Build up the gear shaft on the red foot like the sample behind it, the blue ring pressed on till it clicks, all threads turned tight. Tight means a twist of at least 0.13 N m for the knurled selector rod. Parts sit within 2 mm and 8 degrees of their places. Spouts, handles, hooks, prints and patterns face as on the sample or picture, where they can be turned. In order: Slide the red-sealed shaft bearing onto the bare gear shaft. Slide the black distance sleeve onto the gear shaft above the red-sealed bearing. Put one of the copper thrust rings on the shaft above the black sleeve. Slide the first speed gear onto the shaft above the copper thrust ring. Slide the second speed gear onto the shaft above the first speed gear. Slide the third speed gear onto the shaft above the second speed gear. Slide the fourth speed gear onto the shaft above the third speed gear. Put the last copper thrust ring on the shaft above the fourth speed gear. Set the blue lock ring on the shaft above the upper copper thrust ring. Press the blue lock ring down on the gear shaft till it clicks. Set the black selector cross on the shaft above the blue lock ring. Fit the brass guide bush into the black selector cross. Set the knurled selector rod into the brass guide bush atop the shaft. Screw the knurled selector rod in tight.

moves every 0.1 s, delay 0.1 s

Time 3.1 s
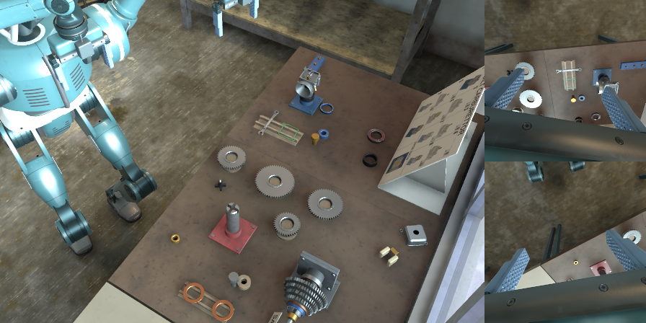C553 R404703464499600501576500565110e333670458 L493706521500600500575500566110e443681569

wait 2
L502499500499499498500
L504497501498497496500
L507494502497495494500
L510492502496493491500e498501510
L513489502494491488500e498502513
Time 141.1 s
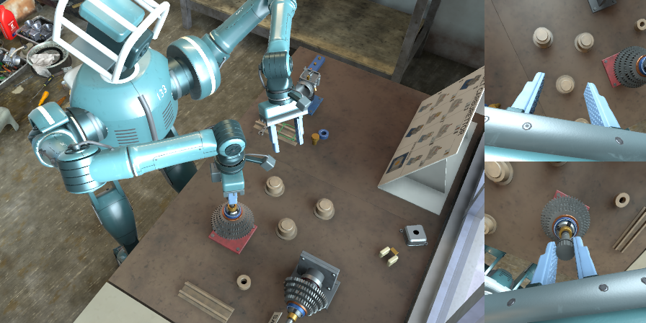C553 R490750410500600501505501400024e417699394 L527744446517591462409500459057e521692542

R499502500499556500500
R499502500500556501500
R499503500500556501500
R499503500500556501500
R499503500500556501500e500487515
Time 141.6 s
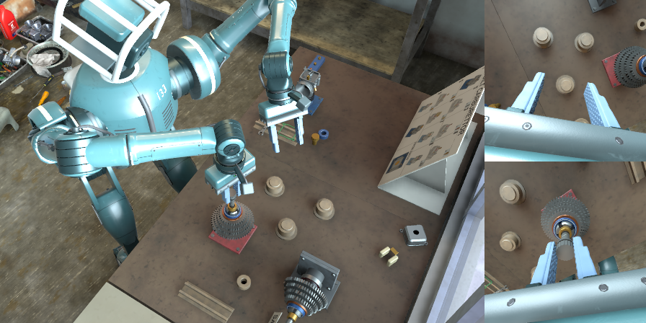C553 R490750410501600500417501445024e416692399 L527744446517591462409500459057e521691542

R500503500500556501500
R500503500500556501500
R499503500500556500500
R499503500500556500500
R500503501500556500500
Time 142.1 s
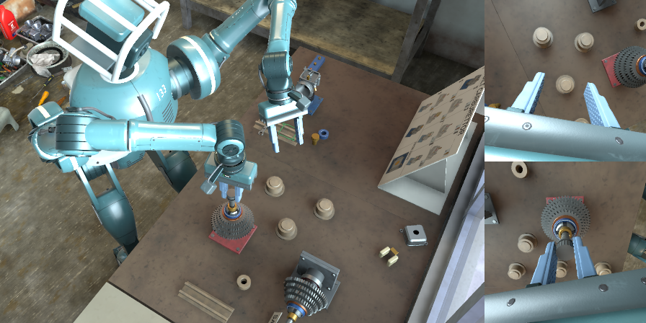C553 R490750410500600500410500543024e415686406 L527744446517591462409500459057e521692542

R500503501500553501500
R500503500500533501500
R500503500500512500500
hold
hold
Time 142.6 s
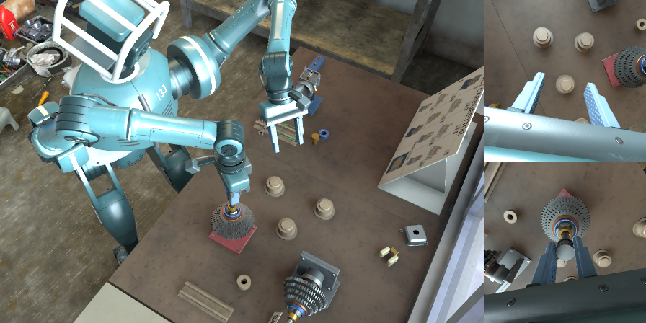C553 R490750410500600500460500592024e416682412 L527744446517591462409500459057e521692542

R500502500499476501510e501503497
R500502500499453501500
R500500500500443500500
R500498500500443500500
R500498500499444500500
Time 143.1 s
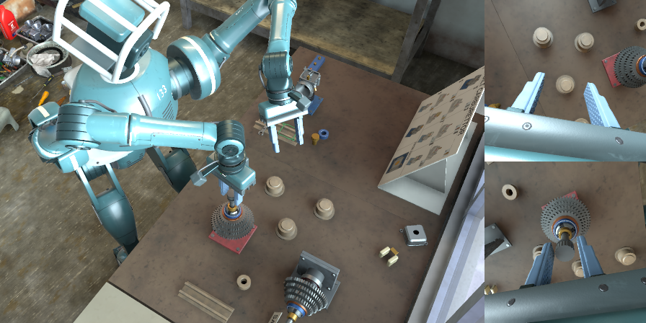C553 R490750410500600500419500558034e416685408 L527744446517591462409500459057e521692542

R500499500499444500500
R500500500500444501500
R500500500500444501500e501510489
R500500500500443500500
R500499501500443500500
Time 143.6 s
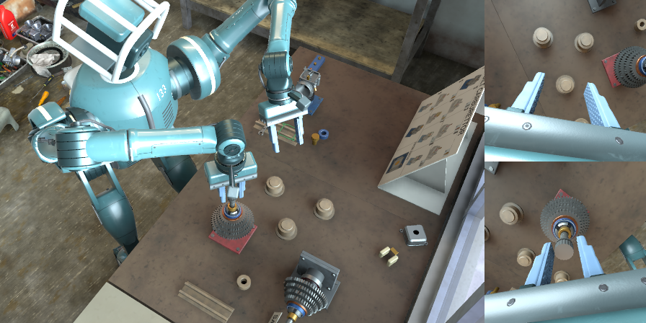C553 R490750410500600500408500460034e416691400 L527744446517591462409500459057e521692542

R500500500500443500500
R500500500499444500500
R500500500499444500500
R500500500500444500500e502510494
R500500500500443500500
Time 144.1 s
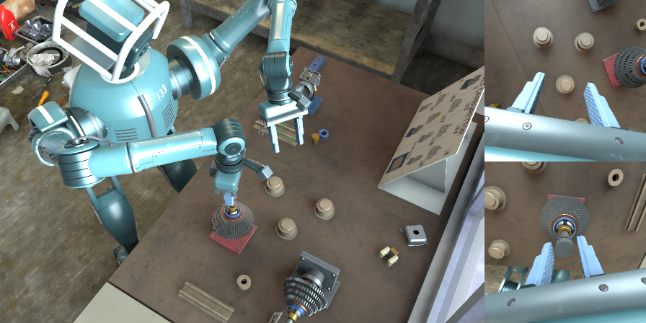C553 R490750410500600500489500401034e417697395 L527744446517591462409500459057e521691542

R500500500500443500500
R500501500499444501500
R500500500499444500500
R500500500500443500500
R500500500500443500500e502508496
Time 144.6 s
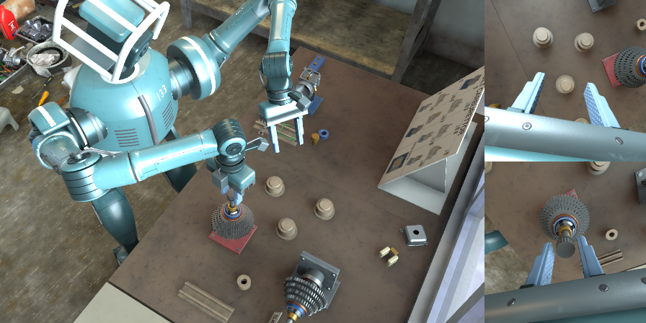C553 R490750410500600500580500440034e418703391 L527744446517591462409500459057e521692542

R501500500499443500500
R500500500499444500500
R500501500499444501500
R500501500500444501500
R500500500500443500500
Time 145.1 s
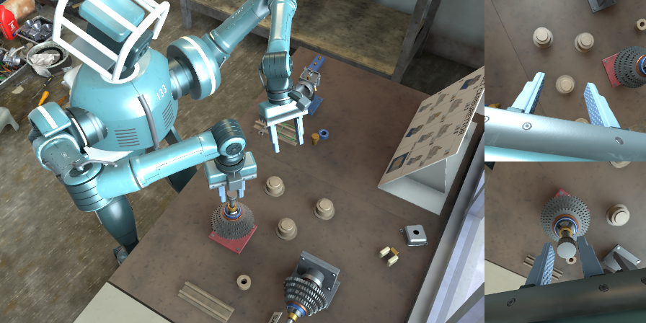C553 R490750410500600500592500539034e419708389 L527744446517591462409500459057e521692542

R500500500500443500500e501505498
R500500500499444500500
R500500500499447500500
R500500500500466500500
hold
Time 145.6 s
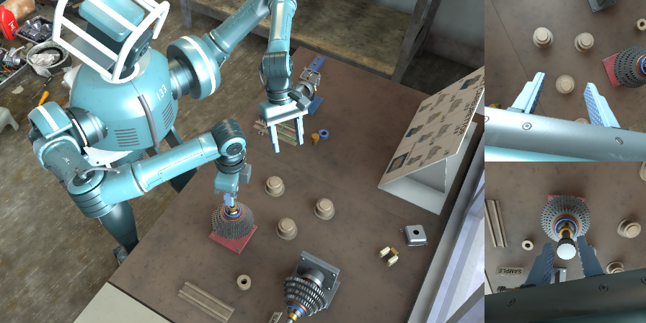C553 R490750410500600500514500599034e421712388 L527744446517591462409500459057e521692542

hold
hold
R500500500499500500485
hold
hold
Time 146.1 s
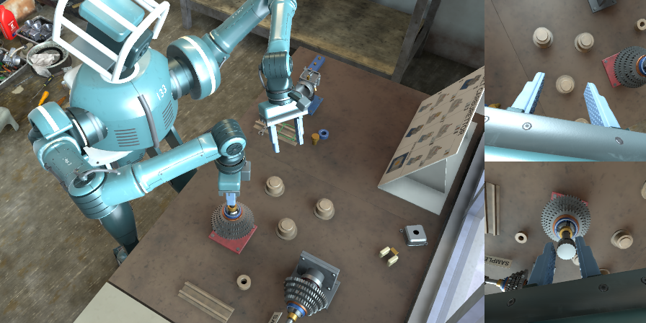C553 R490750410500600500503500600025e421713388 L527744446517591462409500459057e521692542

hold
R500501500501513500500
R500501500501535500500
R500502500500550500500
R500502500500556500500
